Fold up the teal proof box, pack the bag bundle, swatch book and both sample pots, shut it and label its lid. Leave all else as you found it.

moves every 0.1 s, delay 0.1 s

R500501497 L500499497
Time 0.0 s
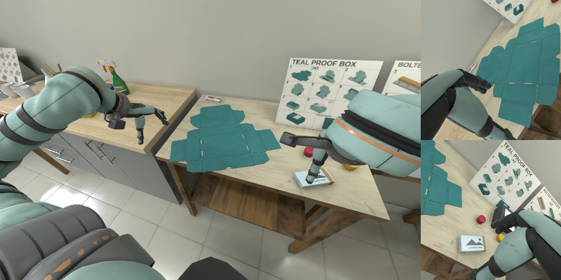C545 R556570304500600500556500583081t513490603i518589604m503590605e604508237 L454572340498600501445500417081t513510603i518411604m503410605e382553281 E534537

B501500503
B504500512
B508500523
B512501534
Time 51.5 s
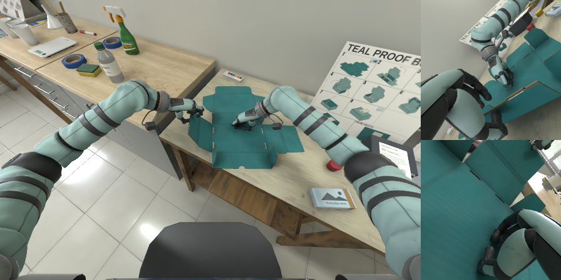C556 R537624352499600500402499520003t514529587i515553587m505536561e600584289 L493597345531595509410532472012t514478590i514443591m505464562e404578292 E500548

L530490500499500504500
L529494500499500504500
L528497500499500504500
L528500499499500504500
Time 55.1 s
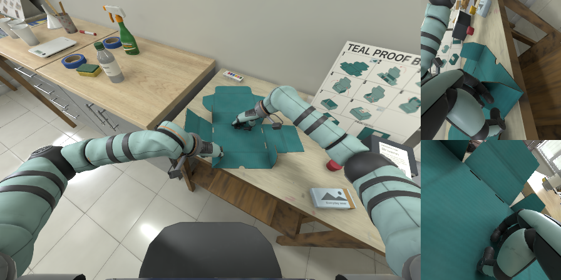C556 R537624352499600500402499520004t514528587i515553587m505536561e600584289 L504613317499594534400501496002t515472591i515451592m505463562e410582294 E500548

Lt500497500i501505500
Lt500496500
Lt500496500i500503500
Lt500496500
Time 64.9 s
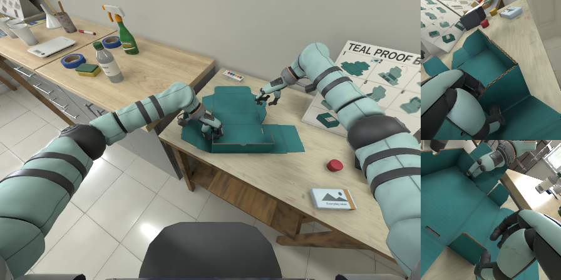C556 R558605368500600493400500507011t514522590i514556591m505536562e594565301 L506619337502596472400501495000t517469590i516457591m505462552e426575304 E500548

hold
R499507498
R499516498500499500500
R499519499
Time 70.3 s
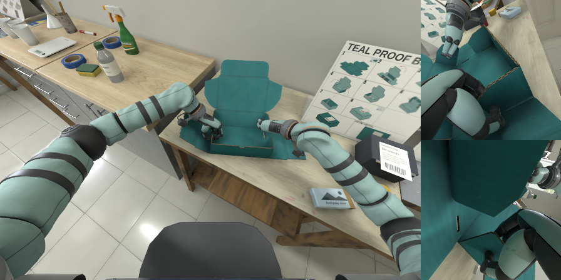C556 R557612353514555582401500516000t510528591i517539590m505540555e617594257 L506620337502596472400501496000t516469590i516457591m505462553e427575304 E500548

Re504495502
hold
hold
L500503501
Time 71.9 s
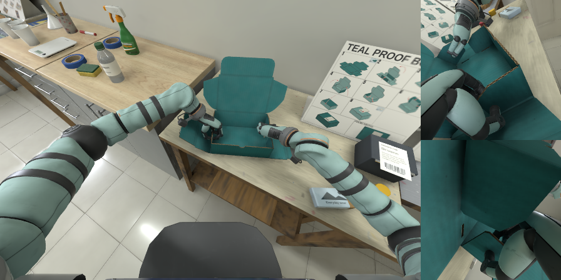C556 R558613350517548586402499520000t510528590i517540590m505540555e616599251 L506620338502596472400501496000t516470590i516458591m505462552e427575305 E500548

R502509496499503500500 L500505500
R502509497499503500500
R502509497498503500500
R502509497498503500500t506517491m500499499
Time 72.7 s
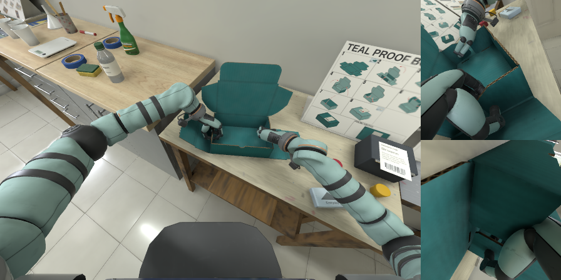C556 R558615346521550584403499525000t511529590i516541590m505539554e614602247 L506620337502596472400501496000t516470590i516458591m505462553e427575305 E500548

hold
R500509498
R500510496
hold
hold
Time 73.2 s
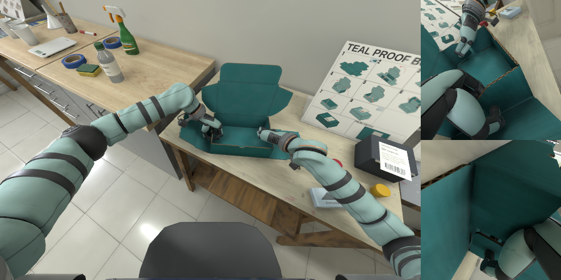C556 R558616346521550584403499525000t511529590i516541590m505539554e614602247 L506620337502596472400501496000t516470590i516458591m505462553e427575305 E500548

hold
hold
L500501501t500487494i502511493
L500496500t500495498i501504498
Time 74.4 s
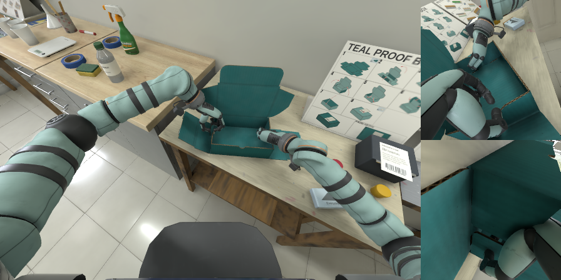C556 R558616345522552583403500526000t511529590i516540590m505539554e613602246 L505603337504597476400503496009t516477591i515448591m505463556e421567305 E500548

L476479502512502489500m500500505
L474482502512503489500
L469486503511502489500
L463491506508502489500m500500501
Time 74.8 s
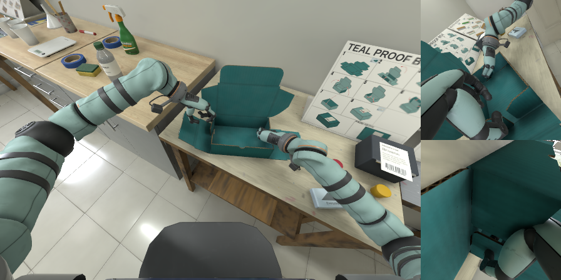C556 R558616345522552583403500525000t511529590i517540590m505539554e614602246 L494595339519598493402520502012t514478590i515443591m505464561e407570298 E500548

L457500508504501490500
L455507509501500492500
L454510509500500493500
L457510509500501494500
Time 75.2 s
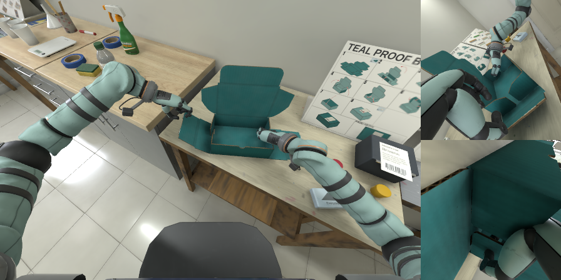C556 R558616345522552583403500525000t511529590i517540590m505539554e614602246 L476595343533594499406533504012t514478590i515443591m505464562e397574288 E500548

L474506506499500496500
L492502502499500499500
hold
hold
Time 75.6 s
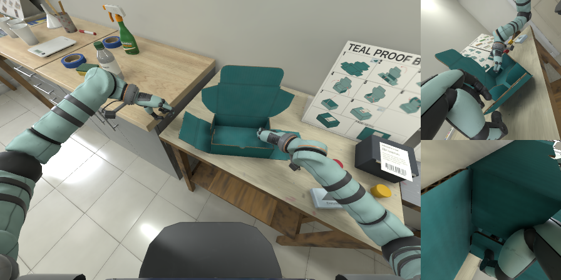C556 R558616345522552583403500526000t511529590i517540590m505539554e614602246 L466598345538592498408538504012t514478590i515443591m505464562e395575286 E500548

hold
hold
L502499499
hold
hold
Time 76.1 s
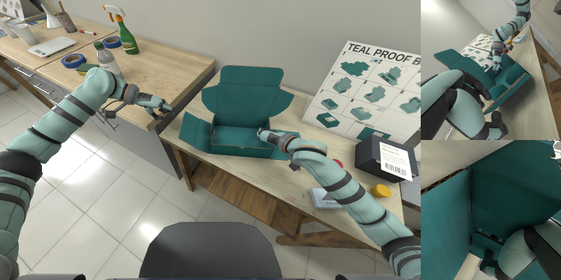C556 R558616345522552583403500526000t511529590i517540590m505539554e614602246 L466598345538592498408538504012t514478590i515443591m505464562e395575286 E500548

hold
Lt500501501i499499502m500500501
Lt500506507i499492509m500499510
Lt500517514i500480514m499490528
Lt500524513i501475511m498467540
Lt499526506i503479504m499450532
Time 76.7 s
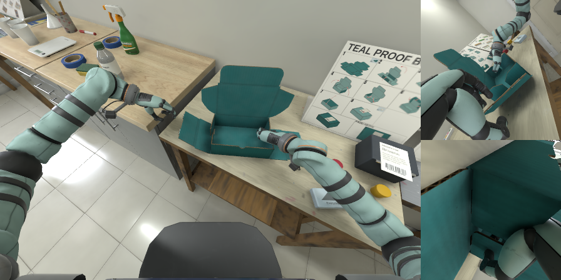C556 R558616345522552583403500526000t511529590i517540590m505539554e614602246 L466598345538592498408538504040t515492603i514424605m504456589e395575286 E500548

Lm499455516
Lt499509499i503493499m500477503
Lt499505499m500490499
hold
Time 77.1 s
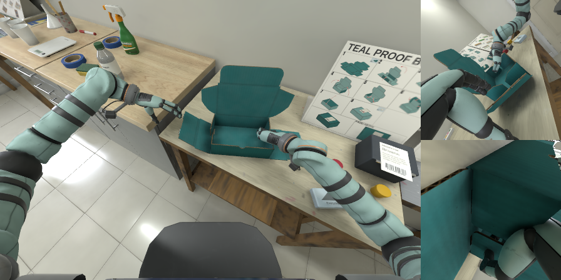C556 R558616345522552583403500526000t511529590i517540590m505539554e614602246 L466598345538592498408538504081t513510603i518411604m503413605e395575286 E500548

Lm500497500
hold
Lt500495501i500506501m500507500
L500500499t500489501i500511501m500512500
L499502499t500492501i500512501m500512500
L498502499t500494500i500505500m500505500
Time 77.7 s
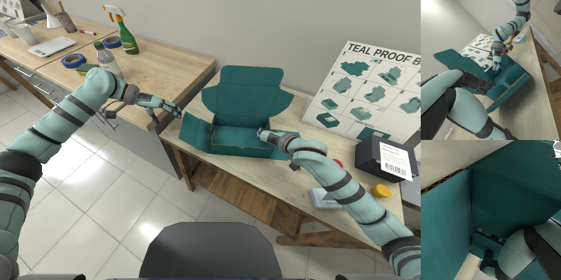C556 R558616345522552583403500526000t511529590i517540590m505539554e614602246 L466598345538592498408538504072t513504604i518419605m503419605e395575286 E500548

L498504499t500495500i500504500m500504500
L497510499500500501500t500492501i500504500
L497514499t500498500i500502500m500502500
L500514499t500492500i500505500m500503500
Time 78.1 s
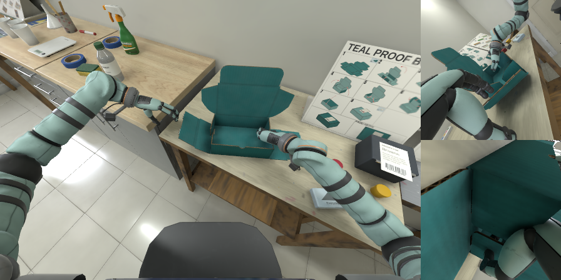C556 R558616345522552583403500526000t511529590i517540590m505539554e614602246 L464602345537593498407537505060t513497605i518425605m503424605e395577285 E500548

L502511500t500501500i500499500m500501500
L503508500m500499500
L503507499m500499500
L502506499
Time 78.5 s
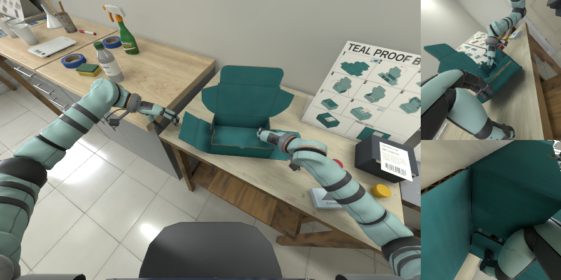C556 R558616345522552583403500526000t511529590i517540590m505539554e614602246 L465607345537593498407537505059t513496605i518425605m503425605e396580284 E500548

L502504500
hold
L501500499
hold
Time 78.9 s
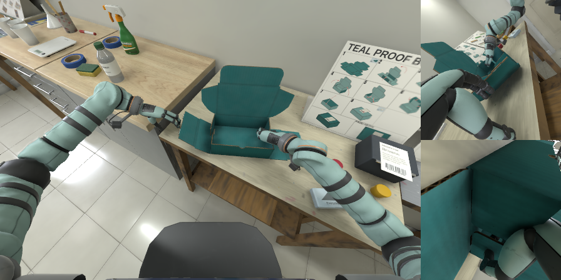C556 R558616345522552583403500526000t511529590i517540590m505539554e614602246 L465609345537593498407537504060t513497605i518424605m503425605e397581284 E500548

hold
L518490498
L534483497
L534484497
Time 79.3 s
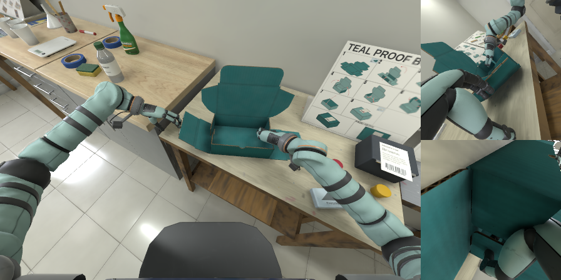C556 R558616345522552583403500526000t511529590i517540590m505539554e614602246 L470607344537593498407537504060t513497605i518424605m503425605e399580286 E500548

L527487497
L523488497
L524488497
L526486497
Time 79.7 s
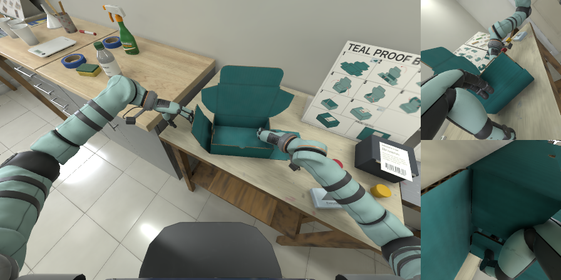C556 R558616345522552583403500526000t511529590i517540590m505539554e614602246 L480602343537593498407537504060t513497605i518424605m503425605e402579289 E500548

L527485497m500499500
L525488498
L521492498
L517493497
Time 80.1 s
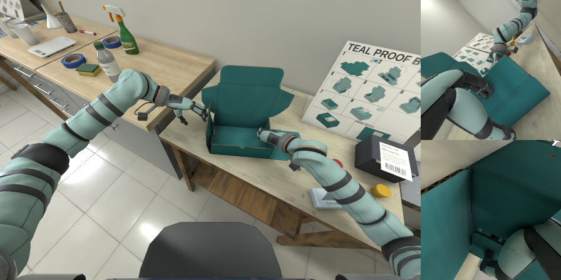C556 R558616345522552583403500526000t511529590i517540590m505539554e613602246 L492596342537593498407537505060t513497605i518424605m503425605e408578294 E500548

L514494498
L513497498
L512500499
L512501499
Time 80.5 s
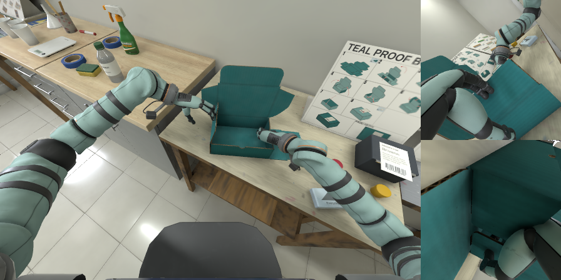C556 R558616345522552583403500526000t511529590i517540590m505539554e614602246 L498595341537593498407537505060t513497605i518425605m503425605e411578296 E500548

L512502499
L512503498
L512505498
L512507498i500497500
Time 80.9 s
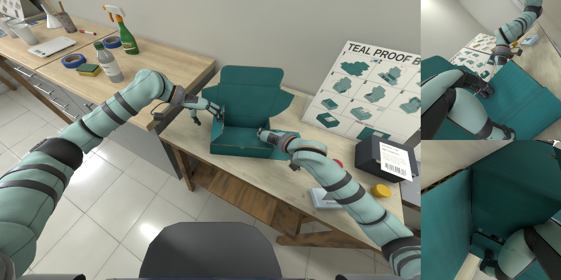C556 R558616345522552583403500526000t511529590i517540590m505539554e614602246 L503596341537593498407537504059t513497605i517427606m503424605e414579297 E500548

L512508499i500496500
L511508499
L510509499i500496499
L508510499
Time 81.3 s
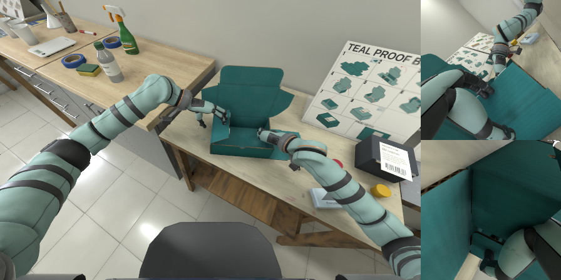C556 R558616345522552583403500526000t511529590i517540590m505539554e614602246 L508600340537593498407537505060t513497605i517425606m503424605e417581298 E500548

L507511499
L506512499i500501500
L504512499i500504500m500502500
L503510499501500502500t500499500i500504501m500501500
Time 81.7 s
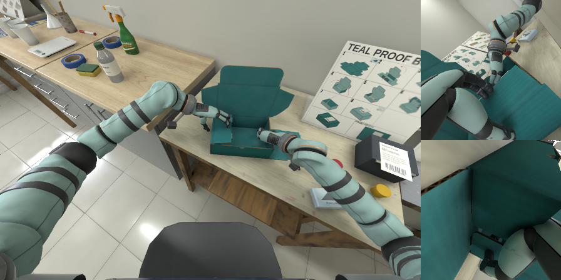C556 R558616345522552583403500526000t511529590i517540590m505539554e613602246 L510605340538593498407538504061t513497605i518423605m503425605e419584297 E500548

L503508500501500504500t500491500i500508501m500504500
L502507500500500505500t501481499i500513500m500507500
L501507500500500505500t501479498i500514499m500508500
L500507500500500504500t500489499i500508499m500505500
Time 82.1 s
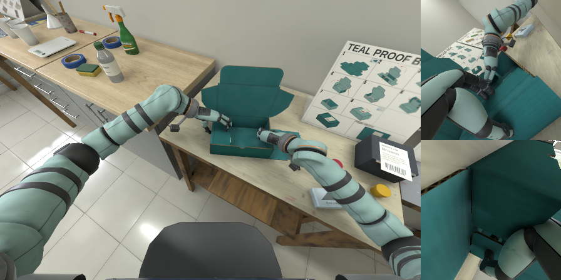C556 R558616345522552583403500526000t511529590i516540590m505539554e613602246 L511609340534594499406534505051t513492605i518429606m503427605e420584297 E500548

L501507500500500504500t500493500m500504500
L501508500500500504500t500495500
L501507500500500504500
L500506500500500504500t501491499i500507500m500505500
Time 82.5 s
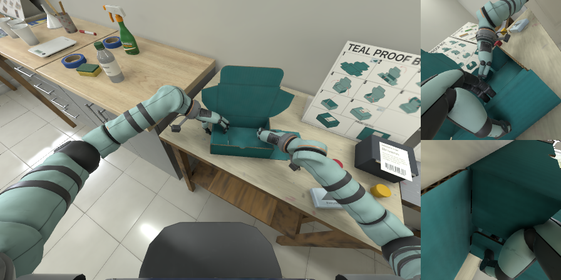C556 R558616345522552583403500526000t511529590i516540590m505539554e614602246 L510612340527596499404527505040t513487605i518435605m503433605e421583298 E500548

L500505500500500504500t501491499m500506500
L499504500500500504500t501491498i500507499
L499504500500500503500t501489498i500507499m500505499
L499503500500500503500t501489498i500507499m500505499
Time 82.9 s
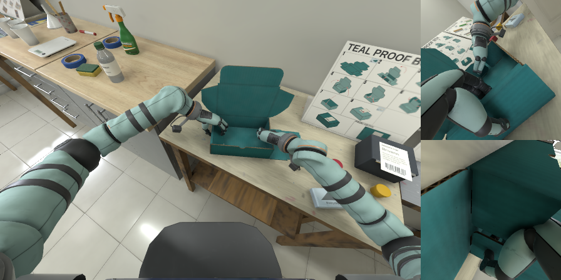C556 R558616345522552583403500526000t511529590i516540590m505539554e614602246 L509614340522598499402522505031t513482604i518440605m503438605e421581299 E500548

L499503500500500503500t501489498i500507499m500505499
L499502500500500503500t501489498i500507499m500505499
L499502500500500503500t501488498i500507499m500505499
L500502500501500503500t501488497i500508498m500505499
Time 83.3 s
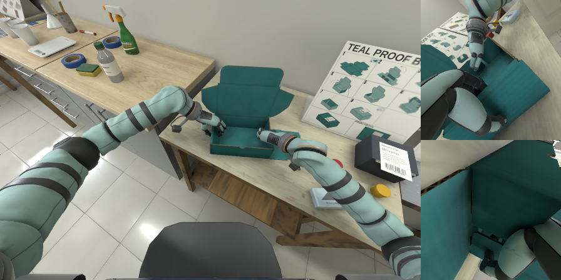C556 R558616345522552583403500526000t511529590i516540590m505539554e614602246 L508615340517598499402517505020t513476603i518445604m503443604e421580300 E500548

L500501500500500503500t501488497i499508498m500505499
L499501500500500503500t501487496i499508498m500505499
L499501500500500503500t501487496i499507498
L500500500500500502500t501487496i500507498m500504499
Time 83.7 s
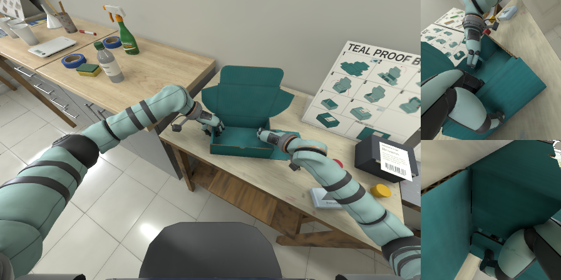C556 R558616345522552583403500526000t511529590i516540590m505539554e614602246 L507615341513599500401513505010t514472602i517450603m503448603e421579300 E500548

L500500500500500502500t501487496i500507498m500504500
Lt501487496i500508498
L501499501t501486495i500510497m500505499
Lt501484494i500512496m500506498
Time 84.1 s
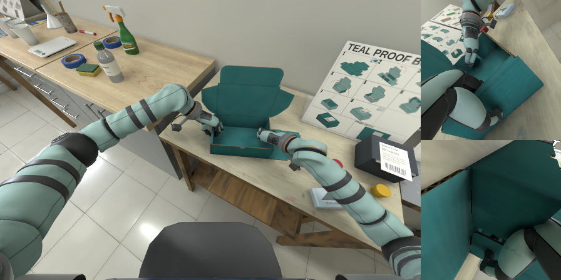C556 R558616345522552583403500526000t511529590i516540590m505539554e614602246 L506616341510599500401510505005t514469602i517452604m503450604e421578301 E500548

L500500500t501482493i499513495m501507497
L499499500500500498500t501481492i499513495m501508497
L499498501500500495500t502480491i499515494m501509496
L499498501500500494500t502479491i499516493m500510496
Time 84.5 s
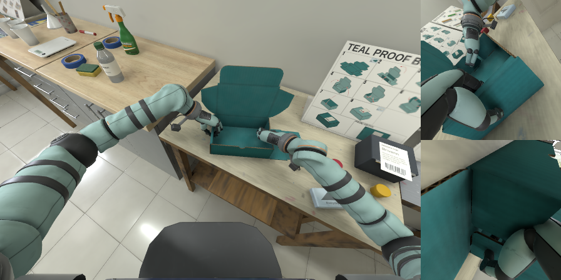C556 R558616345522552583403500526000t511529590i516540590m505539554e613602246 L506615341514599499401514505004t514468603i518452604m504451604e420579300 E500548

L498497500500500494500
L498497500500500494500
L498497501500499494500i503517492m501511494
L498497502
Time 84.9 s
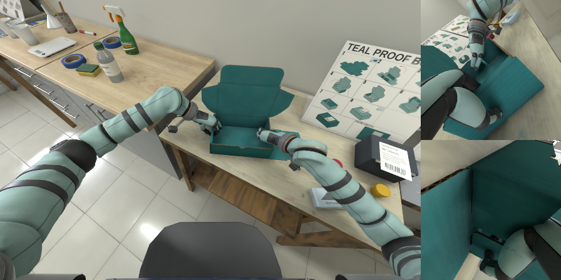C556 R558616345522552583403500526000t511529590i516540590m505539554e613602246 L505615341523597499403523505004t512468603i515452605m503451605e418582298 E500548

L498498501500500499500
hold
hold
L498501500500500494500t500482492i497515494
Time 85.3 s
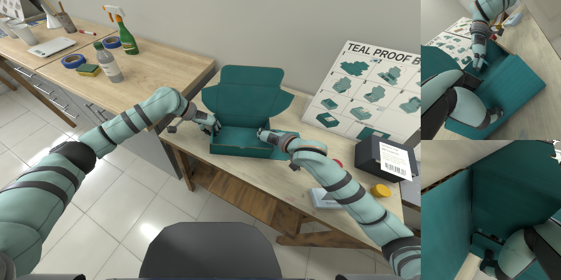C556 R558616345522552583403500525000t511529590i516540590m505539554e613602246 L505615341524597499403524505004t514467603i520452605m505451605e418582297 E500548

L498505500499500488500t500484493i497513494m499511494
L498506500499500490500t500486494
L499507500500500494500t500487495i498513495
L500509500t500489496i499512495
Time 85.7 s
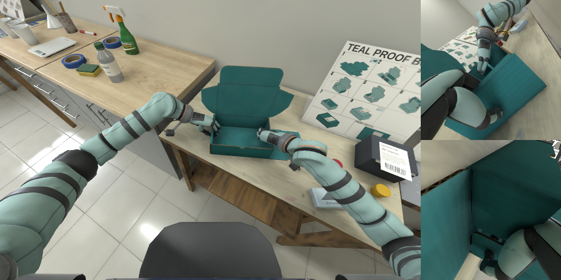C556 R558616345522552583403500526000t511529590i516540590m505539554e613602247 L505616341536593499407536505004t514468603i518451605m504451605e418588294 E500548

L500512500i499511496m500510494
L499514500t501486495i498512496m500506498
L499515500
hold
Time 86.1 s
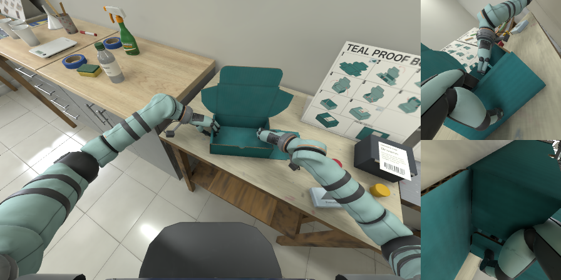C556 R558616346522552583403500526000t511529590i516540590m505539554e613602248 L505616342536593499407536505005t513468602i517451605m504450605e418588294 E500548

Lt501487495
L500514501
hold
hold
L500515501
L500516501
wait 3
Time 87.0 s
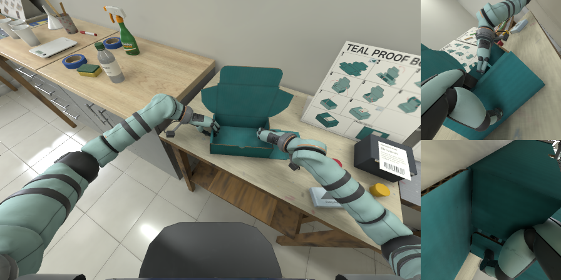C556 R558616346522552583403500526000t511529590i516540591m505539554e613602248 L505617342536593499407536505005t513468602i517451605m504450605e418588295 E500548

hold
hold
L499516501
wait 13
L499517501
hold
hold
hold
hold
hold
hold
L500511501499500500500t503480492i500517493m500509496
L500505501499500502500t503479491i500518492
L500500500500501503500t503478490
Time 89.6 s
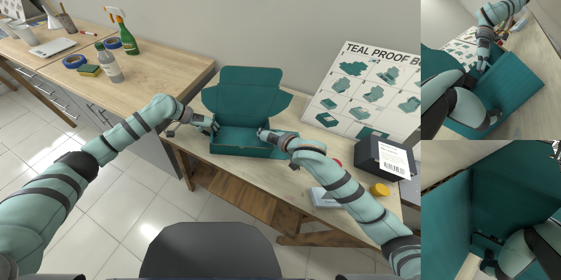C556 R558616346522552583403500526000t511529590i516540590m505539554e613602248 L505617342534594499406534504004t513467602i517451605m504450605e418587295 E500548

L500495500500501503500m500510495
L500495500
hold
hold
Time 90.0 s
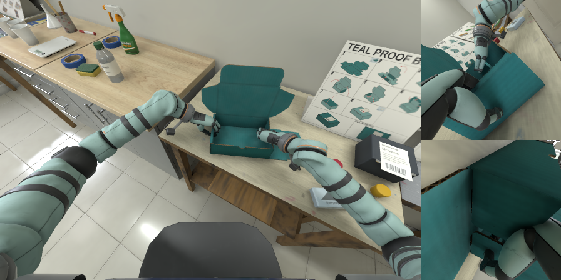C556 R558616345522552583403500525000t511529590i516540590m505539554e613602246 L505615341530595498405530505004t513467602i518451605m504450605e418585295 E500548

hold
L499501500500500496500
L499504500500500493500
L499505500500500494500
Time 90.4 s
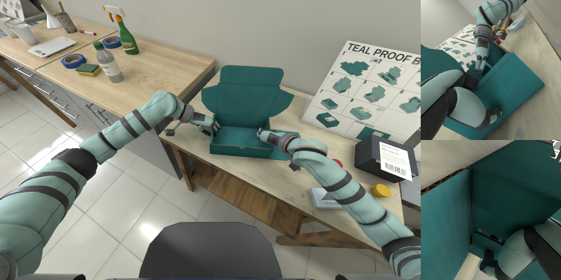C556 R558616345522552583403500526000t511529590i516540590m505539554e613602246 L505616341534594498406534505004t513467602i518451605m504450605e418587294 E500548

L499506500
L499508500
L499510500
L499513500
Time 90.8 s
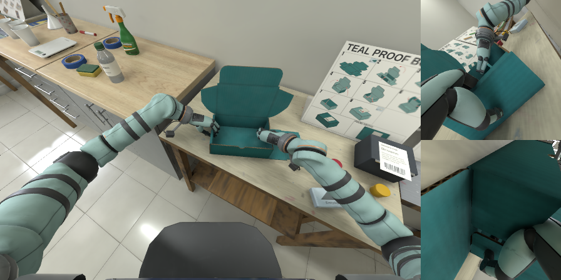C556 R558616345522552583403500526000t511529590i516540590m505539554e613602247 L505617341535594499407535505004t513467602i518451605m504451605e418588294 E500548

L499514500
L499514500
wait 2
L499515500t502482492i499516494m500508496
L499517500t502484494i499514495m500508497
L499518500t502486494i500513495m500507497
L499519501t502487495i500512495
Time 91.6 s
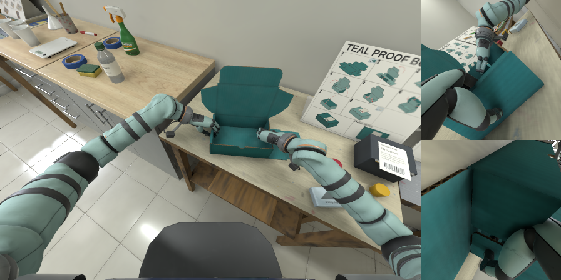C556 R558616346522552583403500526000t511529590i516540590m505539554e613602248 L505617342535594499407535505004t513467602i517451605m504450605e418588295 E500548

L499519501499501498500t502488496i500512496m500506497
L499518500
Lt502489497i499511497
hold
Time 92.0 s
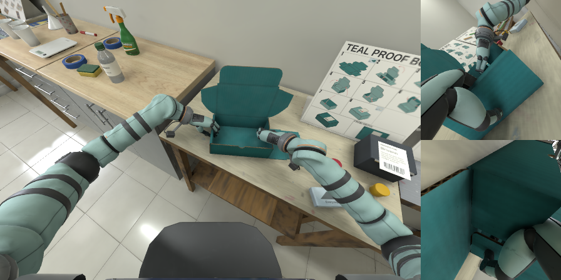C556 R558616346522552583403500526000t511529590i516540590m505539554e613602248 L505617342536593499407536505005t513468602i517450604m504451605e418589295 E500548

hold
L498506500
L498497500t501491498i500508498m500504499
L499495501500500498500t501497499i500502499m500501499
L499495500500500499500t500500499i500499500m500500499
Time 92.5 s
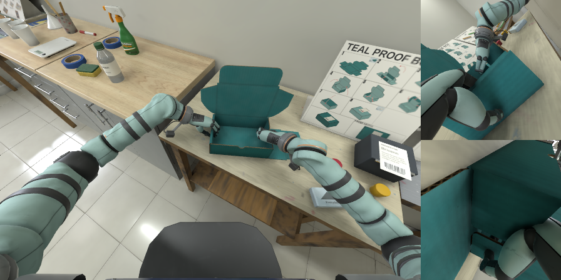C556 R558616345522552583403500525000t511529590i516540590m505539554e613602247 L505617341535594498406535505006t512469603i517451605m504451605e418588294 E500548

L499494500500500500500t500501499i500498500m500499499
L499494500500500500500i500498500m500498500
L499495500500500500500t500502500i500498500m500498500
L500496500t500506501i500494500m500494500
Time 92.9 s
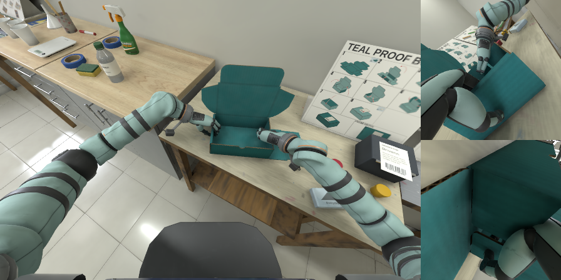C556 R558616345522552583403500526000t511529590i517540590m505539554e613602246 L505615341534594499406534505011t513471603i517448605m504447605e417586294 E500548

Lt500508501i500492500m500493499
Lt500508501i500492500m499493499
Li501494500m499495499
Lm499498500
